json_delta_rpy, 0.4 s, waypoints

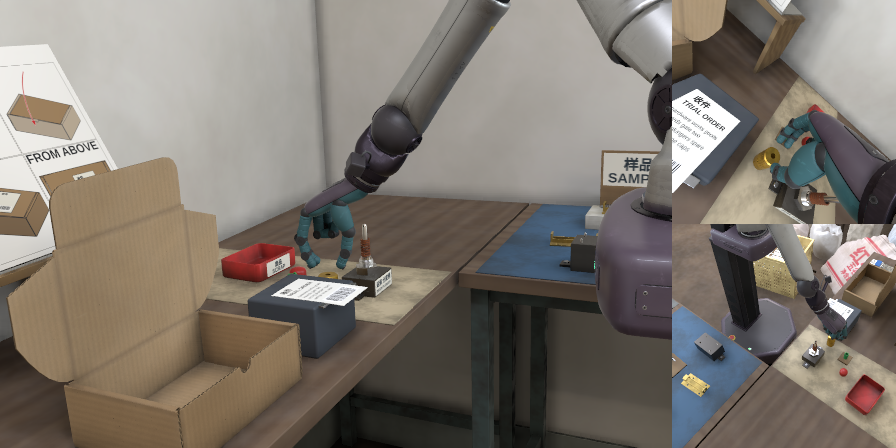R 585 -191 79, 2 2 -100, 100 3 2, 32, tips 15 23 124, 24 70 125, 6 70 125, -10 41 66, -22 39 59. Base. Camera 93 828 431, 41 -88 -25, -91 -41 -6

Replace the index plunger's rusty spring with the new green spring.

{"arm": {"position": {"x": -6.5, "y": -18.7, "z": 36.6}, "rotation": {"roll": 6.0, "pitch": -2.5, "yaw": -31.0}, "grip": 0.24, "thumb": {"thumb_x": 0.1, "thumb_y": 4.9, "thumb_z": -0.5}, "index": {"index_x": 0.0, "index_y": -4.6, "index_z": -0.5}, "middle": {"middle_x": 0.0, "middle_y": -4.3, "middle_z": 0.0}, "ring": {"ring_x": 0.0, "ring_y": 0.0, "ring_z": 0.1}, "little": {"little_x": 0.2, "little_y": 0.1, "little_z": 0.2}}, "base": {"forward": -0.1, "left": 0.1, "turn_left": 0.0}}
